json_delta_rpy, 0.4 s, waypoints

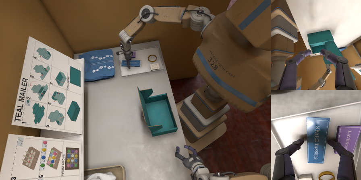R 337 -583 820, 0 0 -100, -58 -82 0, 69, tips 0 -43 146, 0 42 147. L 430 167 978, -13 -70 -70, 92 -34 17, 26, tips 0 21 146, 0 -21 147. Base. Camera 643 197 1942, -17 -43 -89, -85 52 -9

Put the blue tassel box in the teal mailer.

{"right": {"position": {"x": -0.9, "y": -0.4, "z": -0.9}, "rotation": {"roll": 0.0, "pitch": -0.2, "yaw": 0.0}, "grip": 0.36, "thumb": {"thumb_x": 0.0, "thumb_y": 12.5, "thumb_z": 0.0}, "index": {"index_x": 0.0, "index_y": -12.2, "index_z": 0.0}}, "left": {"thumb": {"thumb_x": 0.0, "thumb_y": -0.1, "thumb_z": 0.1}, "index": {"index_x": 0.0, "index_y": -0.2, "index_z": 0.2}}}
